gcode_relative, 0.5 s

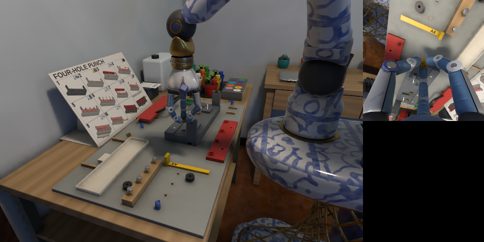R 413 129 161, 0 1 -100, 99 -15 0, 12, tips 0 -14 146, 13 6 146, -12 7 146. Base. Camera 203 693 453, 32 -83 -45, -94 -35 -3

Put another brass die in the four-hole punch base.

G91 G1 X37.2 Y-96.9 Z-27.5 A0.2 B0.0 C-4.2 S0.0
